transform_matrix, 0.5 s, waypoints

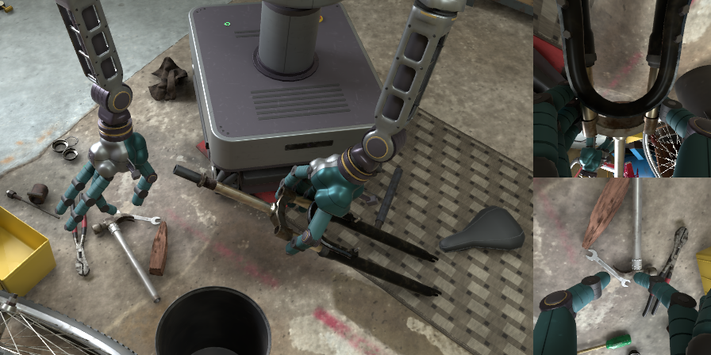R 334 -523 91, 20 -4 -98, 36 -93 11, 46, tips 0 -39 232, 37 164 206, 0 36 235, -37 164 206. L 556 -98 215, -10 -45 -89, 97 -24 1, 116, tips 0 77 232, 37 -66 234, 0 -67 234, -37 -74 234. Camera 1372 -421 1402, -62 18 -76, 20 98 7
right matrix: 0.911 0.363 0.196 0.334 0.377 -0.926 -0.038 -0.523 0.167 0.108 -0.980 0.091; gripper: 0.046; thumb: 0.000 -0.039 0.232; index: 0.037 0.164 0.206; middle: 0.000 0.036 0.235; ring: -0.037 0.164 0.206
left matrix: 0.218 0.971 -0.100 0.556 0.859 -0.239 -0.453 -0.098 -0.464 0.013 -0.886 0.215; gripper: 0.116; thumb: 0.000 0.077 0.232; index: 0.037 -0.066 0.234; middle: 0.000 -0.067 0.234; ring: -0.037 -0.074 0.234

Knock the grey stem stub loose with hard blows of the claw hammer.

right matrix: 0.909 0.366 0.199 0.353 0.380 -0.924 -0.037 -0.541 0.170 0.109 -0.979 0.083
left matrix: 0.203 0.973 -0.106 0.557 0.859 -0.229 -0.457 -0.097 -0.470 0.001 -0.883 0.220; gripper: 0.101; thumb: 0.000 0.058 0.231; index: 0.037 -0.058 0.234; middle: 0.000 -0.058 0.234; ring: -0.037 -0.062 0.234
